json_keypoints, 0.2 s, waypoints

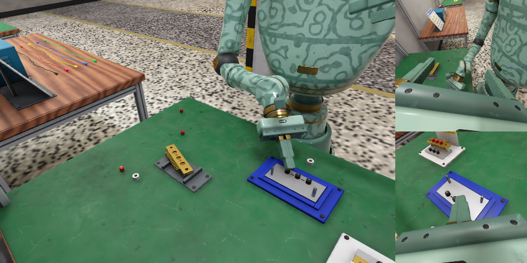R 470 32 44, 69 46 -56, 55 -84 0, 0. L 373 107 375, -22 -89 -40, -88 35 -30, 110. Camera 977 81 489, -70 -42 -58, -48 88 -6
{"right": {"points": [386.3, -22.6, 110.5, 464.0, 40.5, 43.6, 475.0, 23.8, 43.6]}, "left": {"points": [399.7, 214.3, 422.4, 315.7, 130.4, 355.2, 430.7, 84.3, 394.7]}}

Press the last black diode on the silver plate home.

{"right": {"points": [387.8, -23.4, 95.9, 462.3, 37.2, 23.3, 473.3, 20.5, 23.3]}, "left": {"points": [402.1, 214.2, 422.2, 317.9, 130.3, 355.0, 433.0, 84.2, 394.3]}}
